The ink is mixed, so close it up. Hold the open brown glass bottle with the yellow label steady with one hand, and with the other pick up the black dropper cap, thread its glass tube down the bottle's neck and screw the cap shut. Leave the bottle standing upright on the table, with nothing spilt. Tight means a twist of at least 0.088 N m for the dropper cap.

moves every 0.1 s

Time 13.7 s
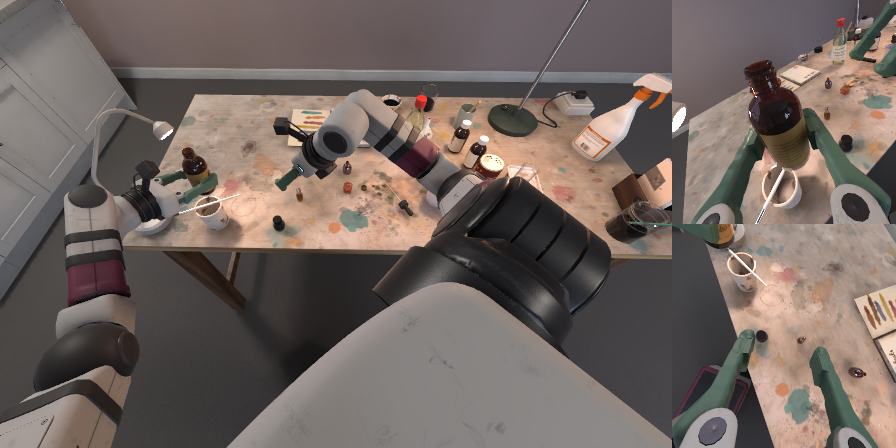C558 R473620360450581531558505581070e553596326 L422616358549532581585502447043e425588259

R546522506498507498500 L498500497496500505500
R546523506498507498500 L499500497497500503500
R546523506498507497500
R547522505498508497500
R547521504498508498500
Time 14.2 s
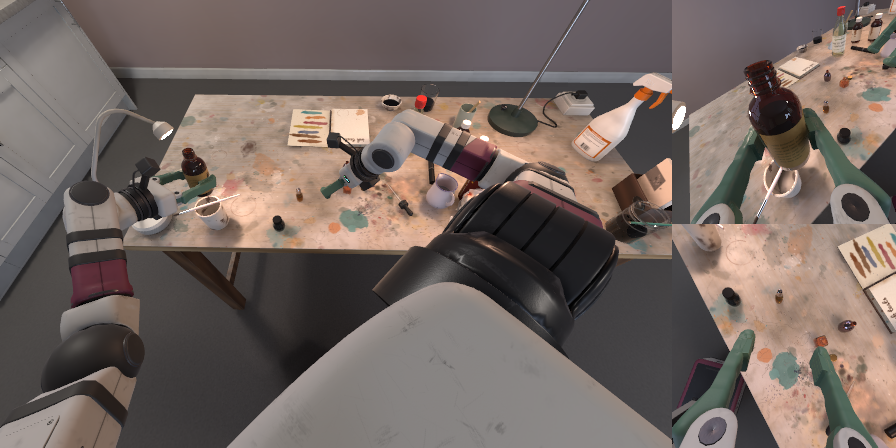C558 R499633363458584534570506572070e575585319 L422616357548537580585503447043e426589259

R547521504499508498482
R548521504499509497500
R548519503499509497500
R548518502500509498500
R548518501500509498500
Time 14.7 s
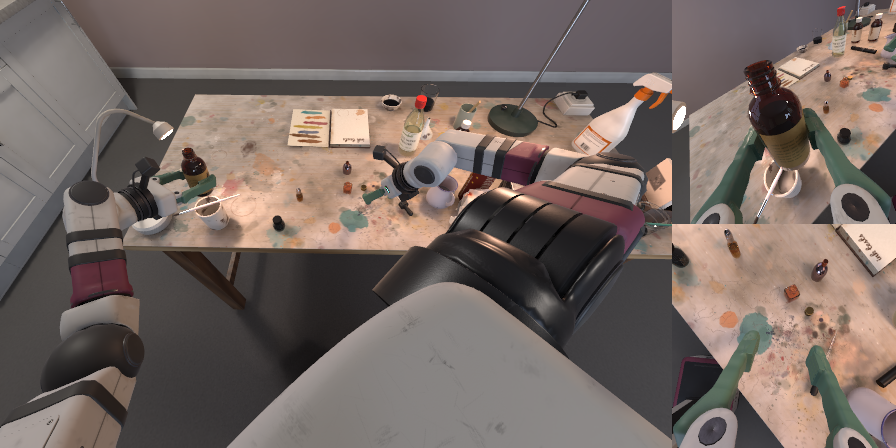C558 R526644365467586539581504559055e588573312 L422616357548536580585503447043e426589259

R549517500500509498500
R547515500501509497500
R542513500501509497500
R533510499501507498500
R523507499501504499500 L499500500
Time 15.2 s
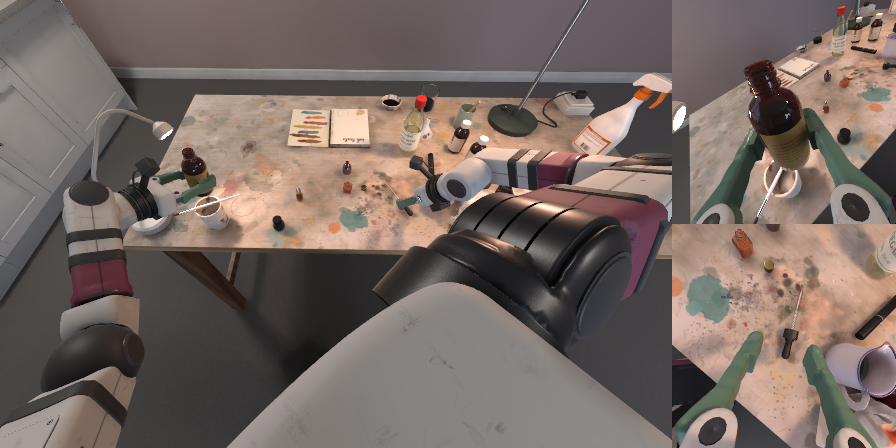C558 R548651364477587544589500546052e594568306 L422616357548537580585503447043e426589259

R512504500500502499500
R504501500500501500500
hold
hold
R499505502500500499496
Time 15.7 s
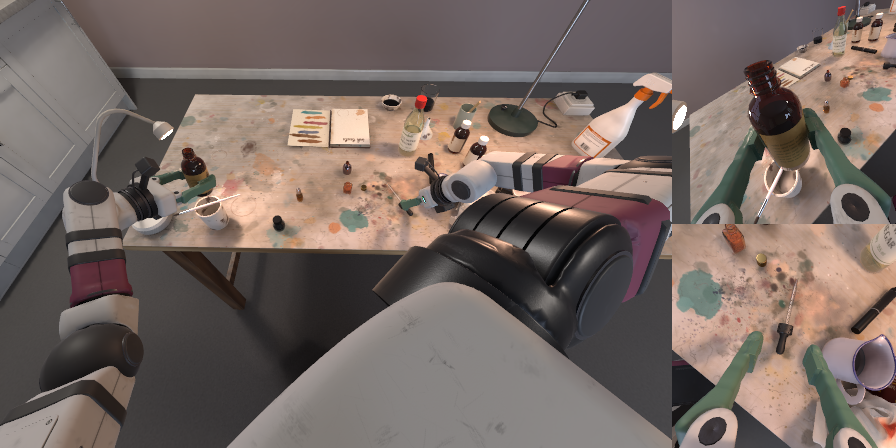C558 R551652365477587545589500545052e594568304 L421616357548537580585503447043e426589259

R498511505
R496519510500501500500
R495526513
R495525512500500500489
R496520510
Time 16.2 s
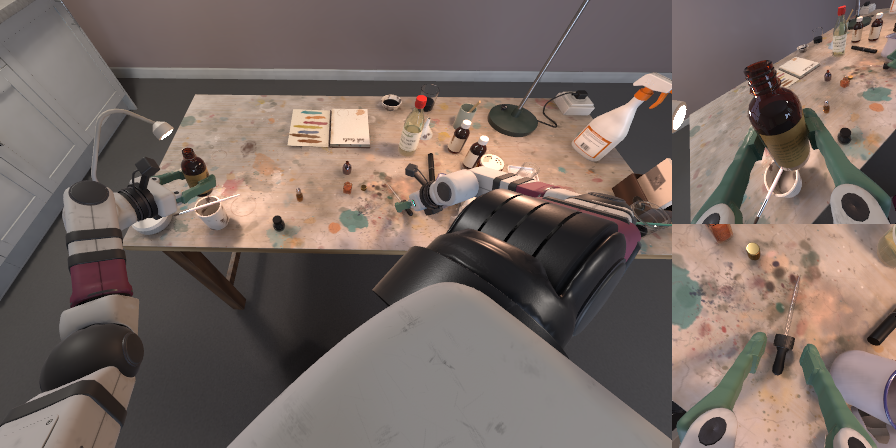C558 R548664370478587544590500545040e588583303 L421616357548537580585503447043e426589259

R497513506
R498507502
hold
R500500500
hold
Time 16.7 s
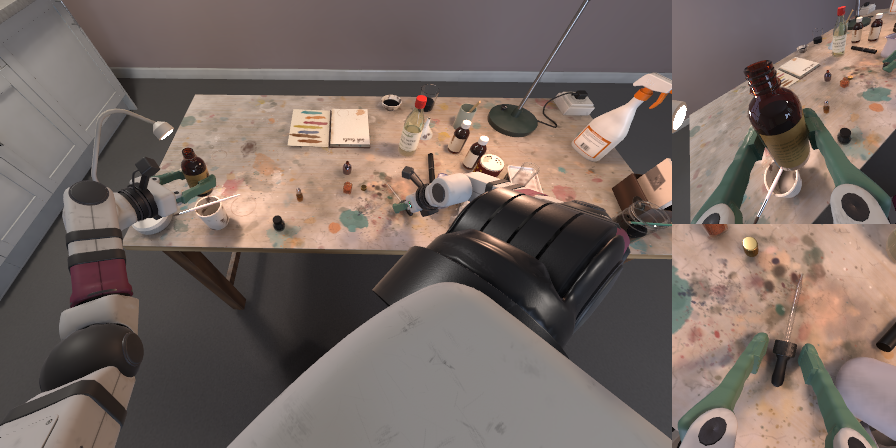C558 R548667372478587545590500544039e585588303 L421616357548537580585503447043e426589259

R500500500500500500473
hold
hold
hold
hold
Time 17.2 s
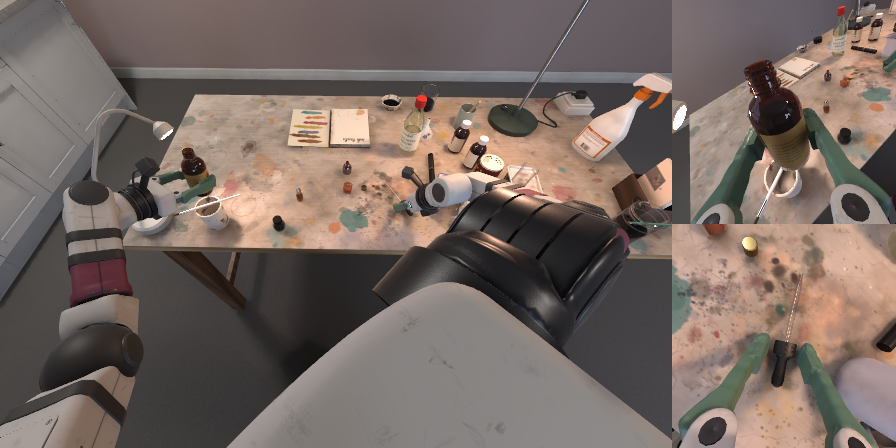C558 R548667372478587545590500544032e585588303 L421616357548537580585503447043e426589259

hold
hold
hold
hold
hold
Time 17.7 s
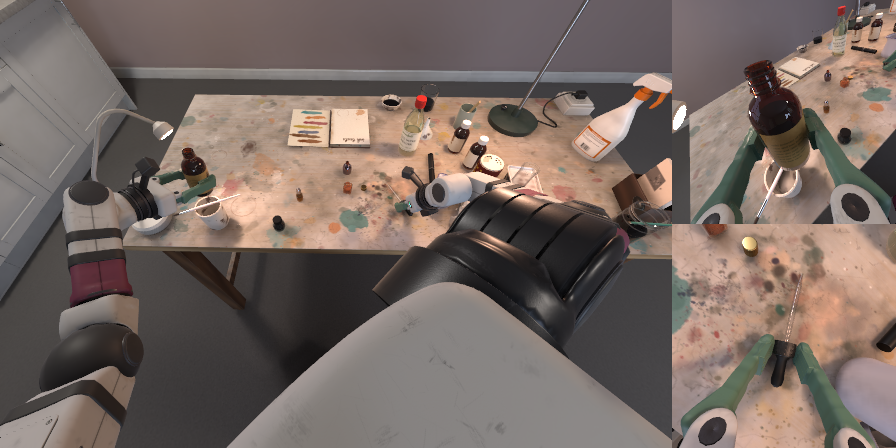C558 R548667372478587545590500544026e585588303 L421616357548537580585503447043e426589259

hold
hold
R499496500
R497492500499501501500
R490486500496503503500
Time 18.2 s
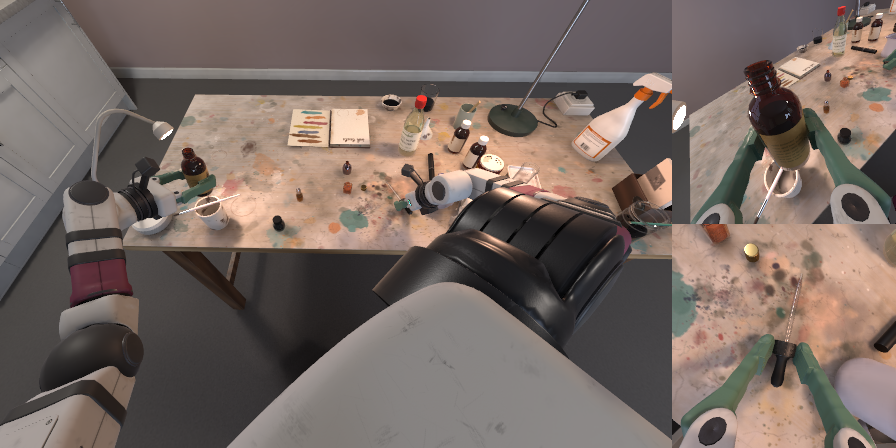C558 R546664372478587544590502543026e586587303 L421616357548537580585503447043e426589259

R482481500492505505500
R471477500488507507500
R461475499484509509500
R457474499482510509500
R456473499482511509500
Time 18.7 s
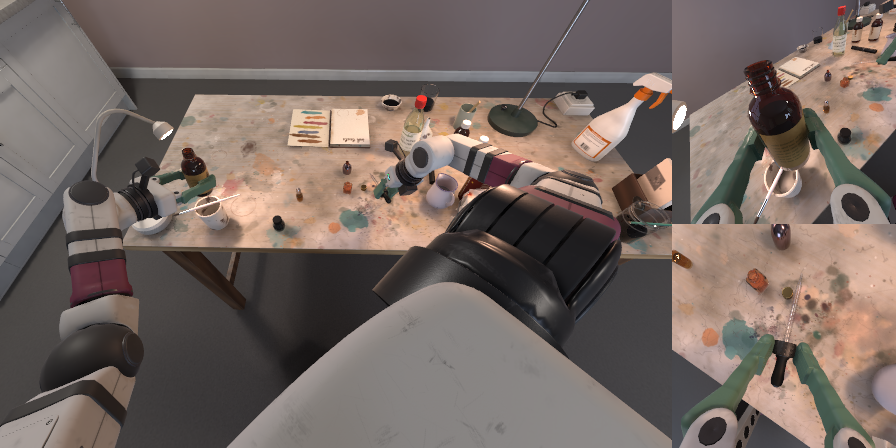C558 R527651372470592524594525524026e582583313 L421616357548537580585503447043e426589259

R457472497483511509500
R458471496483510509500
R458471495483510508500
R458471495484510507500
R459471495484510507500
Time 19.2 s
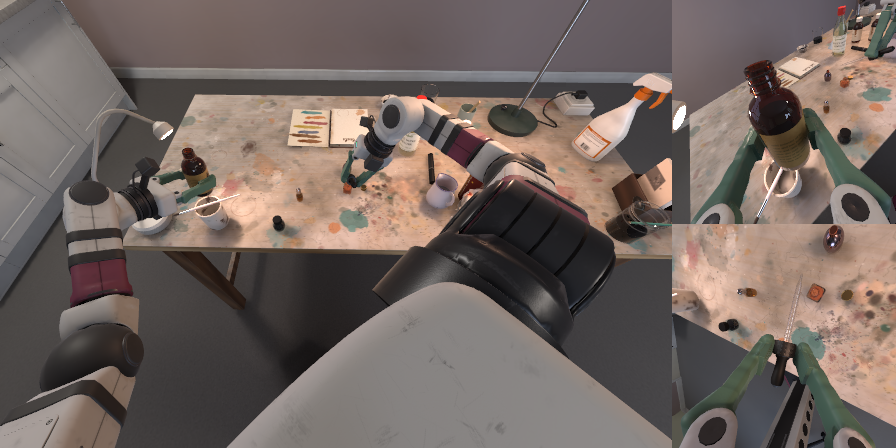C558 R504635370458591501591542494026e569585325 L421616357548537580585503447043e426589259

R459470495483510508500
R459469495483510507500
R459469494483510506500
R459468493483510506500
R459467493482510506500
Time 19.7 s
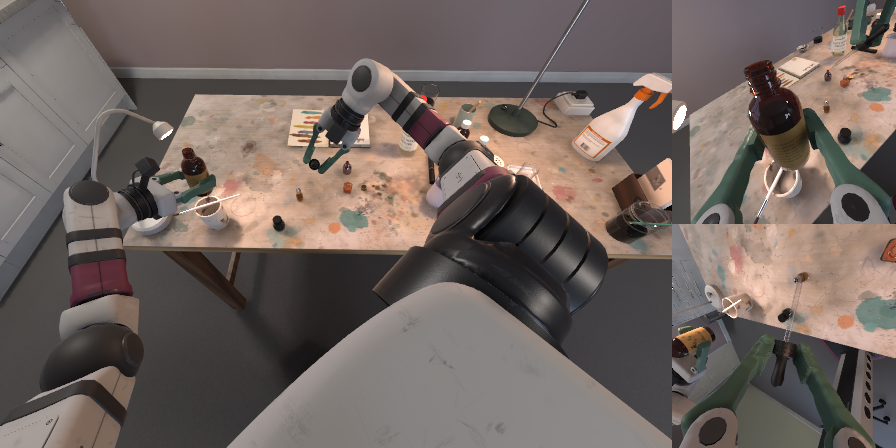C558 R481617367445582482581545462026e552586334 L421616357548537580585503447043e426589259

R458467494482509506500
R458467494482509506500
R459466493482509505500
R460466493483509505500
R461466493483508505500
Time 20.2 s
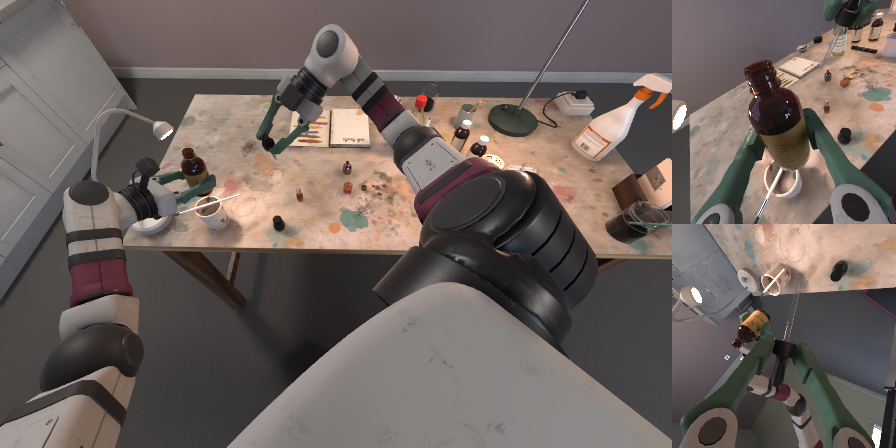C558 R458599364433566466568535435026e532584340 L421616357548537580585503447043e426589259

R461466494482508504500
R462467494482508503500
R462467493483508504500
R462466493483508504500
R463466493482507503500
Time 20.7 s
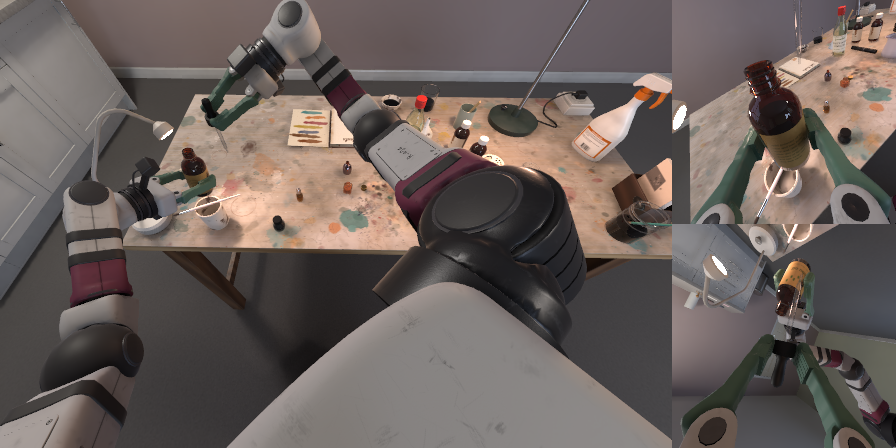C558 R436580360424548456555512418026e514577342 L421616357548537580585503447043e426589259

R467470494484506502500
R472474495486506502500
R480481497490505502500
R488488498494503502500
R495494499
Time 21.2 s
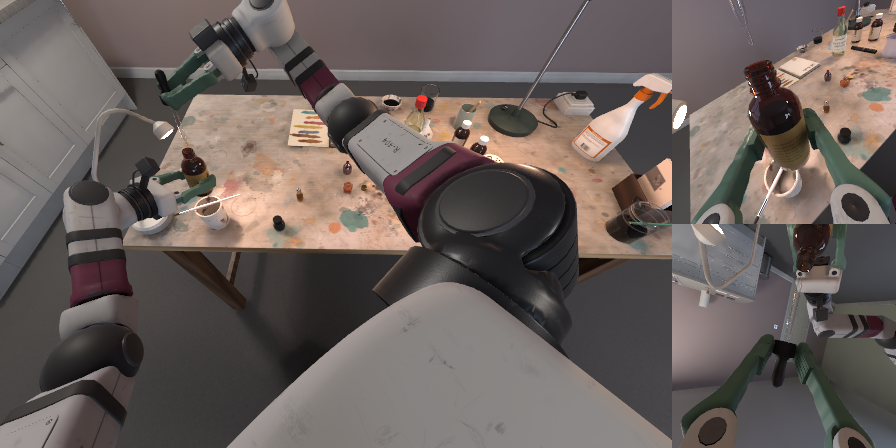C558 R424569359419536454548497412026e504572341 L422616357548536580585503447043e426589259

hold
R501500499500500500500
hold
hold
R500502499
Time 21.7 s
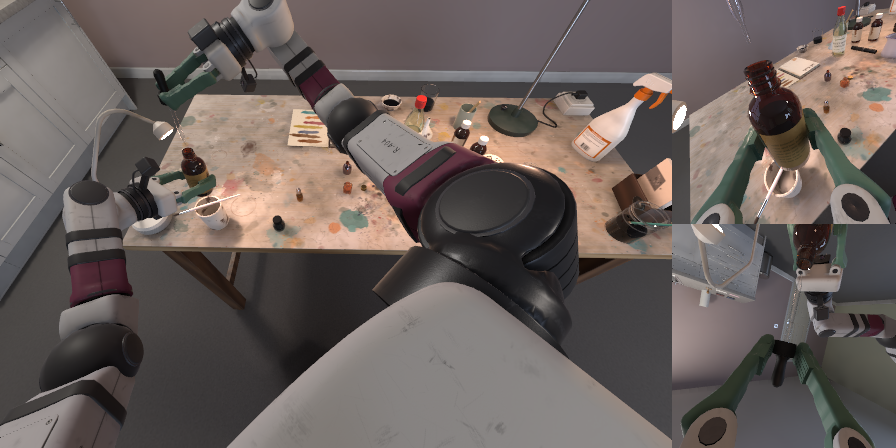C558 R424569358419536454548497412026e504572341 L421616357548537580585503447043e426589259

R499506499
R499513497
R498521496
R497529496
R496535496
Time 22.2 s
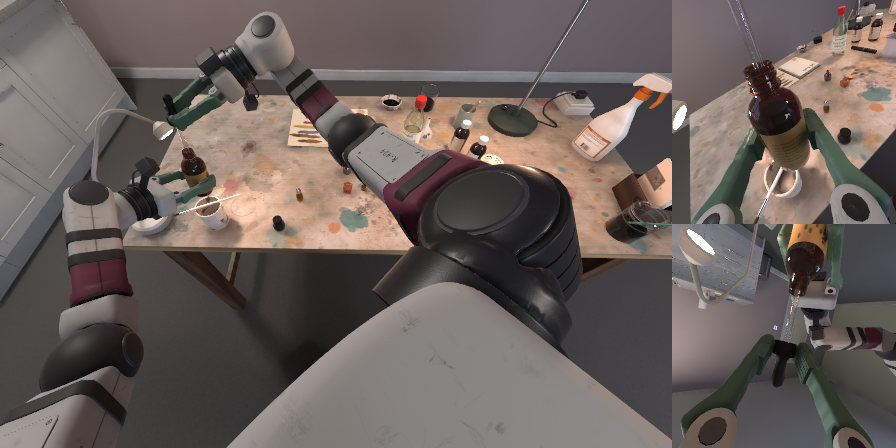C558 R423581357419536454548497413026e504577339 L421616357548537580585503447043e426589259

R496535496
R497531497
R498521497
R499511498
R500504499
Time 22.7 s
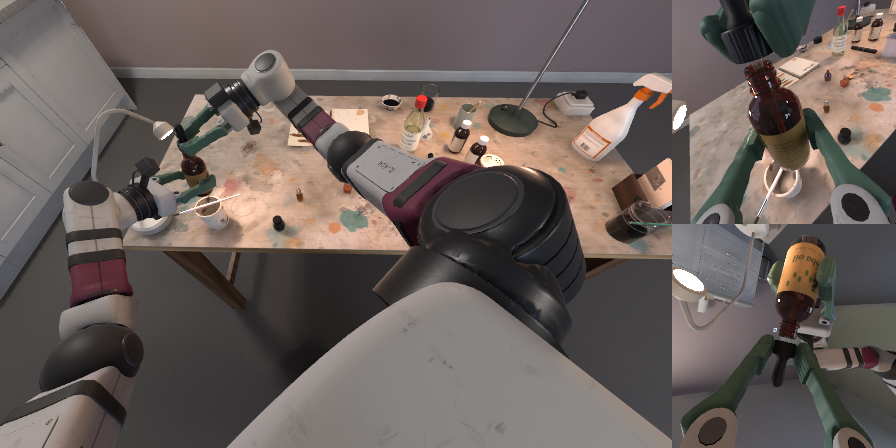C558 R421593356419536454548497412026e503583336 L421616357548537580585503447043e426589259

hold
hold
hold
hold
hold
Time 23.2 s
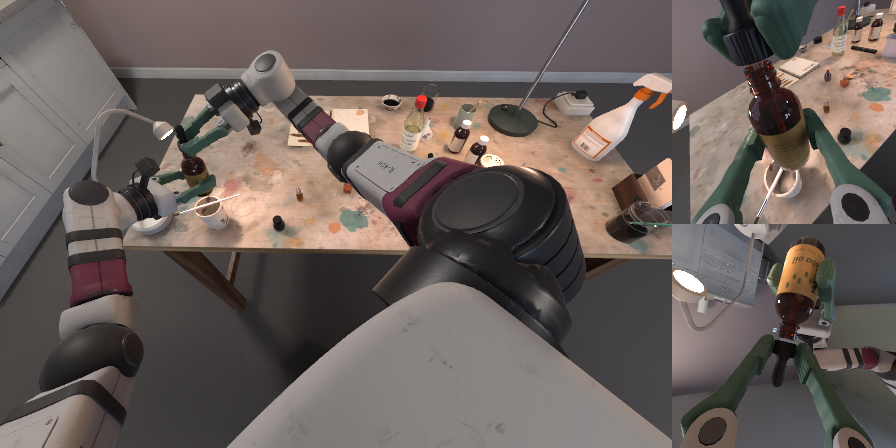C558 R421593356419536454548497412026e503583336 L421616357548537580585503447043e426589259

R501499499
hold
hold
hold
hold
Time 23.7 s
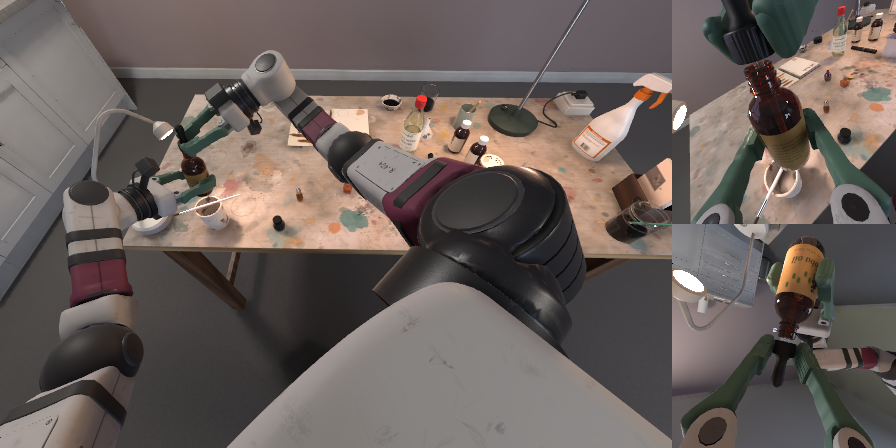C558 R422593356419536454548497412026e503583336 L421616357548537580585503447043e426589259

hold
hold
hold
hold
R500500500
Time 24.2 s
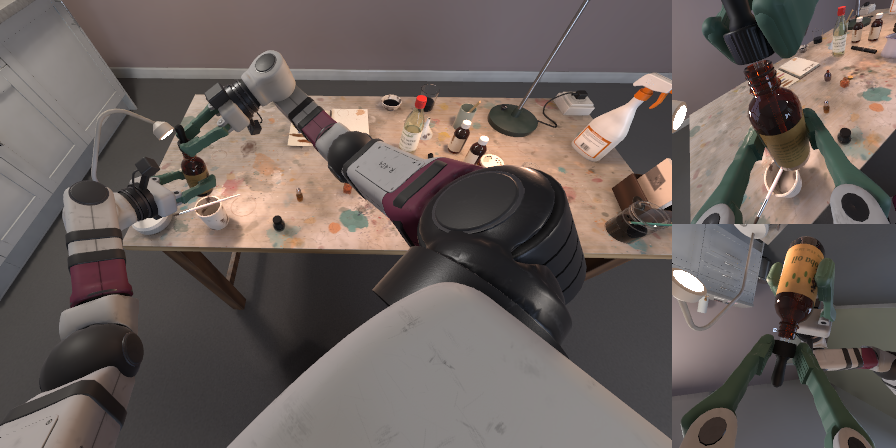C558 R422593356419536454548497412026e503583336 L421616357548537580585503447043e426589259

R499501500
R499503499
R499505499
R500506499
R500505499500500500513
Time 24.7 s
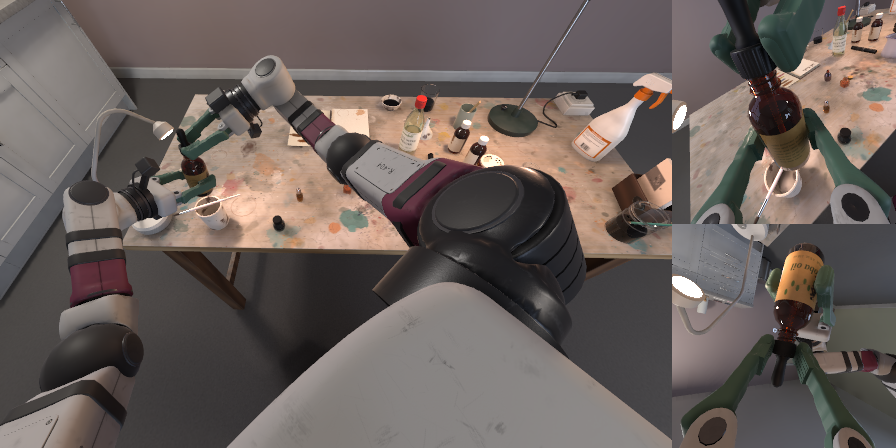C558 R421596355419536454548497413026e503583335 L421616357548537580585503447043e426589259

hold
hold
hold
hold
hold
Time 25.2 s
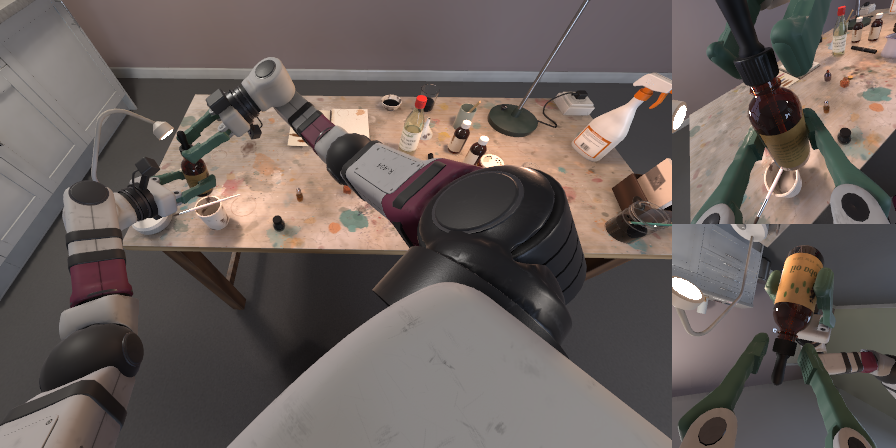C558 R421596355419536454548497413039e503584335 L421616357548537580585503447043e426589259

R500500500500500499507
R500501500502500495500
R500501499505500491500
R500500498508499486500
R500501499510499482500
